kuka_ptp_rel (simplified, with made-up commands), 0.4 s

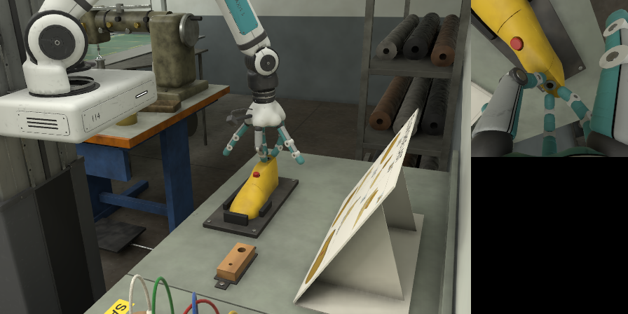R joints -40 38 116 1 23 -45, 422 311 105, 3 4 -100, 10 99 4, 27, tips 0 -22 147, 104 -34 136, 13 18 147, -13 17 146, -104 -34 137. Torso joints 780. Camera 729 -790 568, -31 87 -38, 94 33 -4

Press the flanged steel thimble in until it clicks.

PTP_REL {A1 -0.08, A2 -1.52, A3 0.48, A4 -0.06, A5 1.03, A6 0.14}
GRIP(27.7)
SET_index({index_x 3.1, index_y -0.6, index_z -2.3})
SET_little({little_x -6.3, little_y -1.9, little_z -5.0})
